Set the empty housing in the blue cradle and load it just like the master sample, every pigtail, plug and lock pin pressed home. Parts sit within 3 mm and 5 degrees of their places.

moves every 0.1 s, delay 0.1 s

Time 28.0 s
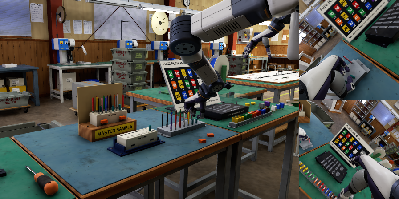C512 R636515594500600500419500559096t515488623i521606624m504606625r487607622l472604602e698406546 L553586545497600507548508413006t517468606i518438608m506456574r490460566l479461560e527496459

L500508500
hold
L500500500
hold
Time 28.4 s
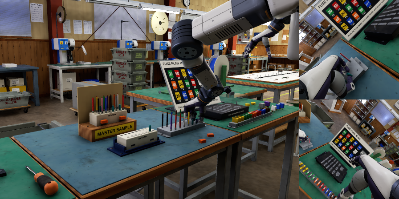C512 R636515594500600500419500559096t515488623i521606624m504606625r487607622l472604602e698406546 L553589545497600507548508413006t517468606i518438608m506456574r490460566l479461560e528499459

hold
hold
hold
hold
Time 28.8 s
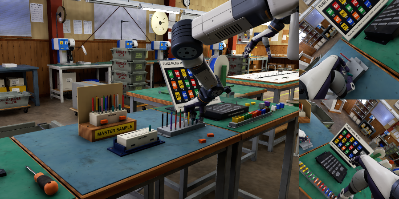C512 R636515594500600500419500559096t515488623i521606624m504606625r487607622l472604602e698406546 L553589545497600507548508413006t517468606i518438608m506456574r490460566l479461560e528499459

L500500500500501501500t501495501i501505500
hold
Lt500496500i501505500
Li500506500
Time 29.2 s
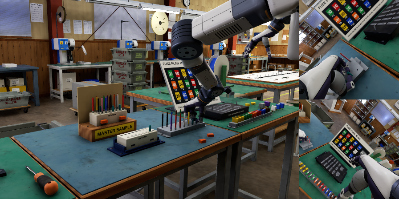C512 R636515594500600500419500559096t515488623i521606624m504606625r487607622l472604602e698406546 L553589544496600507547509412000t518464607i519442608m506456574r490460566l479461560e528499459

Lt499504499
Lt500500498i500503498l500500499
Lt501492495i501506494m500500497r500500498l500500498
Lt502485492i502510492r500500497l501500497
